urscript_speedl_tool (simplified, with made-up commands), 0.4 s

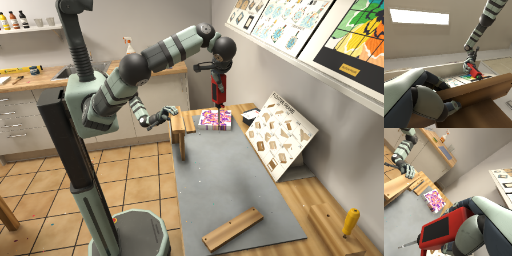R 66 344 826, 0 100 9, -3 -9 100, 31, tips -7 17 101, 19 56 104, 5 65 105, -14 61 101. L -132 583 1065, 72 5 -69, -8 100 -1, 12, tips 12 -28 104, 15 -52 105, 3 -53 106, -11 -53 102. Base. Camera 816, -3 53 85, 100 7 0

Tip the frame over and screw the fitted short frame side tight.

right: speedl(in_tool([0.108, 0.197, 0.022, -0.01, 0.02, -0.22]), a=5)
right: rq_move(204)
right: set_thumb([0.000, 0.000, 0.000])
right: set_index([0.000, 0.000, 0.000])
right: set_middle([0.000, 0.000, 0.000])
right: set_ring([0.000, 0.000, 0.000])
left: speedl(in_tool([0.010, 0.001, -0.008, 0.04, -0.01, 0.05]), a=5)
left: rq_move(255)
left: set_thumb([0.000, 0.000, 0.000])
left: set_index([0.000, 0.000, 0.000])
left: set_middle([0.000, 0.000, 0.000])
left: set_ring([0.000, 0.000, 0.000])
set_base([0.000, 0.000, 0.000])
